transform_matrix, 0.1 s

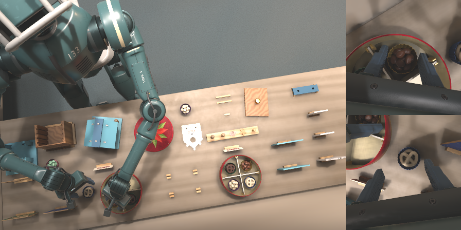R 523 -134 83, 27 11 -96, 36 -93 0, 72. L 617 -44 32, 29 -41 -87, -81 -59 1, 54. Base. Camera 556 249 1182, -19 6 -98, 32 95 0
right matrix: 0.894 0.358 0.271 0.523 0.341 -0.934 0.108 -0.134 0.292 -0.004 -0.957 0.083; gripper: 0.072
left matrix: 0.510 -0.811 0.287 0.617 -0.701 -0.586 -0.407 -0.044 0.498 0.006 -0.867 0.032; gripper: 0.054
base: 0.000 0.000 0.000

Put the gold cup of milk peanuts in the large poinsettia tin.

right matrix: 0.894 0.358 0.271 0.523 0.341 -0.934 0.108 -0.133 0.292 -0.004 -0.956 0.083
left matrix: 0.511 -0.810 0.286 0.617 -0.701 -0.586 -0.407 -0.044 0.498 0.008 -0.867 0.034; gripper: 0.065
